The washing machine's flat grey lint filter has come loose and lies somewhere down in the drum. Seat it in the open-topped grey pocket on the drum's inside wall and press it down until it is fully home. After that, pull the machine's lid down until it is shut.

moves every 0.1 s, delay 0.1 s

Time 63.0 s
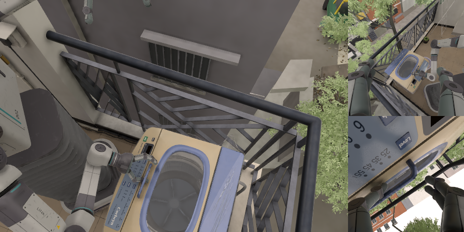C564 R471768310590538478541447574078t500452645i512547646m488548647e418703238 L465604371527561425404516478126t500575645i512426647m488426647e390634447

R496498501t500497501
R489496501
R481494502
R478492502
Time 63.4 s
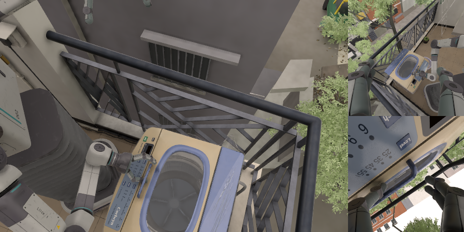C564 R470767310590538478541447574081t500450646i512547646m488548647e418704238 L465604371527561425404516478126t500575645i512426647m488426647e390634447

R482485502t500501499
R494471501
R504461498
R508454497t500501500e509480489
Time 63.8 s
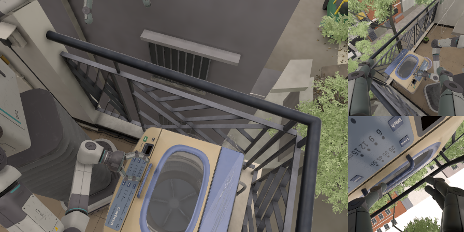C564 R463760310590538478541447574080t500450645i512547646m488548647e416703236 L464604371527561425404516478126t500575645i512426647m488426647e390634447

R508455498e510481491
R506464498
R503477499
R500487500
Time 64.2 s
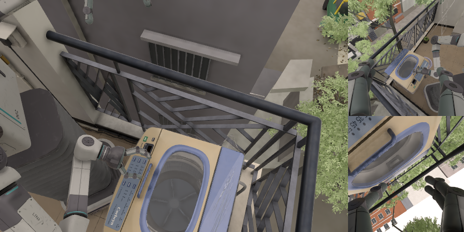C564 R467743309590538478541447574079t500451645i512547646m488548647e420695231 L465604371527561425404516478126t500575645i512426647m488426647e390634447

hold
hold
hold
hold
hold
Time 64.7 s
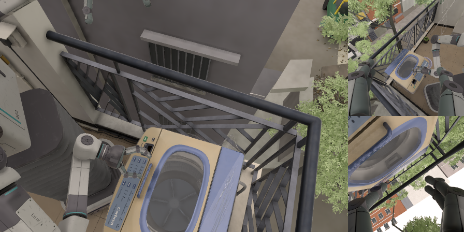C564 R467740309590538478541447574079t500451645i512547646m488548647e420694231 L465604371527561425404516478126t500575645i512426647m488426647e390634447

R500499501
hold
hold
hold
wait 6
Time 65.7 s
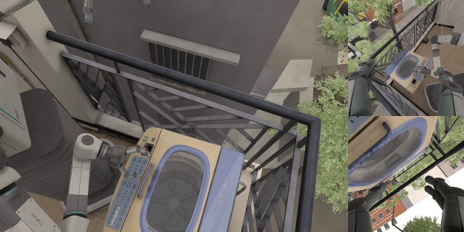C564 R468740309590538478541447574079t500451645i512547646m488548647e420694231 L465604371527561425404516478126t500575645i512426647m488426647e390634447

hold
hold
hold
hold
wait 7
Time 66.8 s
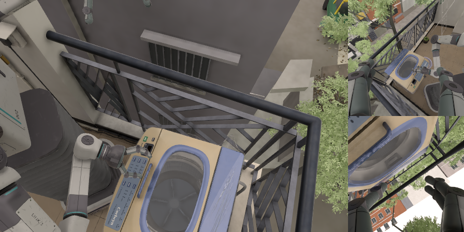C564 R468740309590538478541447574079t500451645i512547646m488548647e420694231 L465604371527561425404516478126t500575645i512426647m488426647e390634447

done
